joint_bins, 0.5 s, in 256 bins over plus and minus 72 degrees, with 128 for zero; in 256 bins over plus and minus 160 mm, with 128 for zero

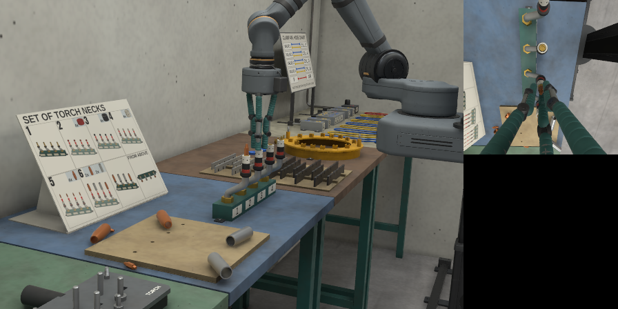R joints 29 -71 28 108 -14 52 -106, 459 158 171, 0 -1 -100, -71 -71 1, 17. Torso joints 887. Base. Camera -127 1627 475, 40 -89 -21, -91 -42 3

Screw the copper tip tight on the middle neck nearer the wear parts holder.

128 128 127 129 129 127 75 34 128 128 128 128
